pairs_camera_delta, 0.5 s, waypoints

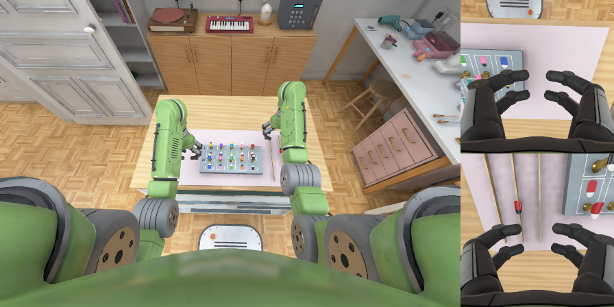R 219 -81 799, 0 53 85, -100 -2 1, 44, tips 19 -30 130, 18 30 131, -18 30 131, -18 -30 131. L -184 10 724, 0 55 84, -100 -2 1, 23, tips 18 20 131, 18 -20 131, -18 -19 131, -18 20 131. Base. Camera 749, 0 -48 -88

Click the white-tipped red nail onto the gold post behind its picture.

R: position x=+4 y=-12 z=+20 rotation rx=+0.9 ry=+0.1 rz=+0.0 grip=+1 thumb thumb_x=+0 thumb_y=+0 thumb_z=+0 index index_x=+0 index_y=+0 index_z=+0 middle middle_x=+0 middle_y=+0 middle_z=+0 ring ring_x=+0 ring_y=+0 ring_z=+0 | L: position x=-1 y=+1 z=-1 rotation rx=+0.1 ry=+0.1 rz=+0.1 grip=+1 thumb thumb_x=+0 thumb_y=+0 thumb_z=+0 index index_x=+0 index_y=+0 index_z=+0 middle middle_x=+0 middle_y=-1 middle_z=+0 ring ring_x=+0 ring_y=+0 ring_z=+0 | base forward=+0 left=+0 turn_left=+0.0
